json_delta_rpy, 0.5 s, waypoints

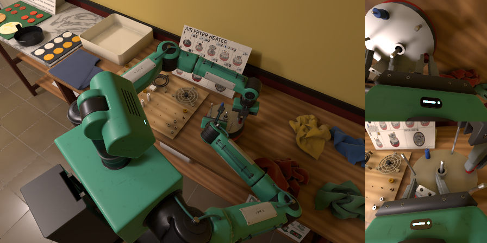R 571 64 972, 69 43 -58, 53 -85 0, 52. L 650 -25 986, 0 -1 -100, 55 -84 0, 12. Base. Camera -10 -323 1887, 40 43 -81, 74 -67 1

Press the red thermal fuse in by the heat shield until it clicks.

{"right": {"position": {"x": 0.0, "y": -0.2, "z": -6.5}, "rotation": {"roll": -0.6, "pitch": 0.8, "yaw": -0.1}}, "left": {"position": {"x": -0.5, "y": 0.5, "z": -16.7}, "rotation": {"roll": 0.1, "pitch": 0.1, "yaw": 0.0}, "grip": 0.00}, "base": {"forward": 0.0, "left": 0.2, "turn_left": 0.0}}
